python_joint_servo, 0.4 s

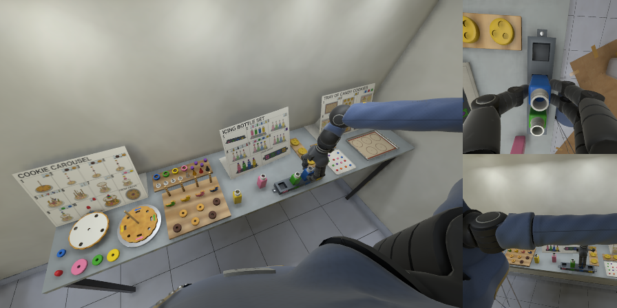R joints 89 76 -120 111 -60 -11 -64, 549 -554 88, 0 1 -100, -99 -10 0, 32, tips 0 -28 176, 15 26 178, -15 26 178. Torso joints 873. Base. Head -15 50. Camera 138 -21 884, 61 -16 -77, -26 -97 0
arm.servo_j([1.556, 1.329, -2.092, 1.940, -1.056, -0.185, -1.112])
arm.gripper.move(0.032)
arm.move_thumb(0.000, -0.028, 0.176)
arm.move_index(0.015, 0.026, 0.178)
arm.move_middle(-0.015, 0.026, 0.178)
torso.move(0.873)
base.move(0.000, 0.000, 0.000)
head.move(-0.260, 0.874)

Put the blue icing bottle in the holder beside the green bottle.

arm.servo_j([1.558, 1.305, -2.149, 1.915, -0.996, -0.189, -1.121])
arm.gripper.move(0.017)
arm.move_thumb(0.000, -0.006, 0.167)
arm.move_index(0.015, 0.008, 0.172)
arm.move_middle(-0.015, 0.008, 0.172)
torso.move(0.870)
head.move(-0.257, 0.874)
